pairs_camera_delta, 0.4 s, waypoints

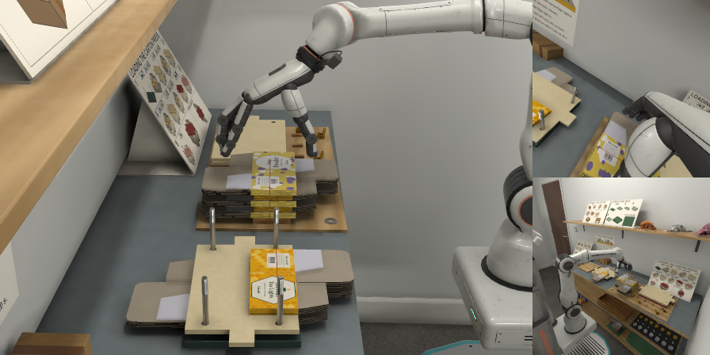R 4 -57 1528, -3 95 31, -100 -3 -2, 136, tips 22 -24 171, 29 155 174, 5 157 173, -18 158 168, -39 153 142. Base. Camera 759, 1 -91 -42

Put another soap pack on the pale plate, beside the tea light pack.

position x=-11 y=-27 z=+100 rotation rx=+0.9 ry=+1.0 rz=+0.0 thumb thumb_x=-1 thumb_y=-1 thumb_z=+0 index index_x=+1 index_y=+5 index_z=-4 middle middle_x=+0 middle_y=+0 middle_z=+0 ring ring_x=+0 ring_y=+0 ring_z=+0 little little_x=+0 little_y=+2 little_z=-1 | base forward=+0 left=+0 turn_left=+0.0
